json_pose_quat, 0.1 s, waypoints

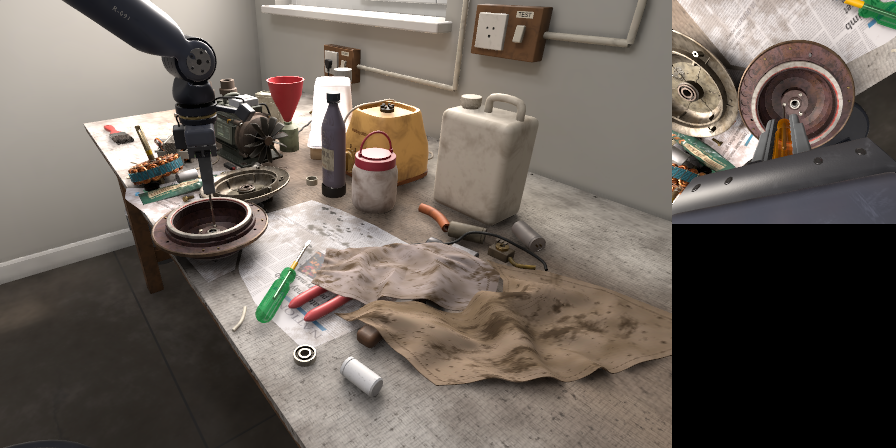R 585 48 124, 0 1 -100, -34 -94 0, 19. Base. Camera 348 -702 461, 50 71 -49, 82 -58 0
{"arm": {"position": [0.585, 0.048, 0.124], "rotation": [0.003, -0.985, 0.171, 0.002], "gripper": 0.019}, "base": [0.000, 0.000, 0.000]}

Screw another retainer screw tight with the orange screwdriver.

{"arm": {"position": [0.585, 0.048, 0.118], "rotation": [0.001, -0.973, 0.232, 0.000], "gripper": 0.000}, "base": [-0.001, 0.000, 0.000]}
